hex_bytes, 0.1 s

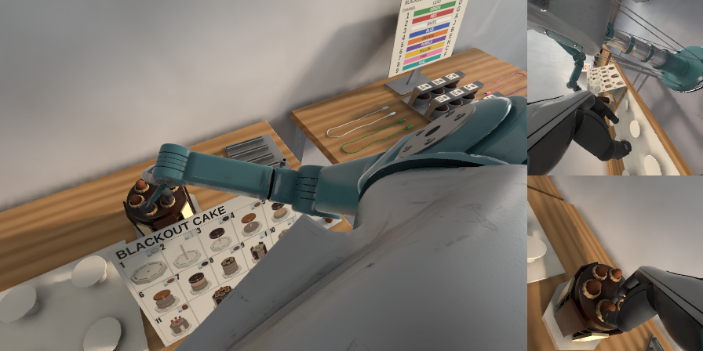R -260 576 377, 0 100 -1, -75 0 66, 7, tips 15 30 124, 15 61 125, 7 45 63. L -539 486 -263, -29 87 40, -79 2 -61, 24, tips 15 -20 124, 15 -74 126, 7 -43 74. Base. Head -48 52. Camera 1608, 0 79 61, 100 0 0

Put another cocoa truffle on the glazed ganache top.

800800800800800800FFF800800800800800800800800800800800800800800800C06800800800800800800800800800800800800800800
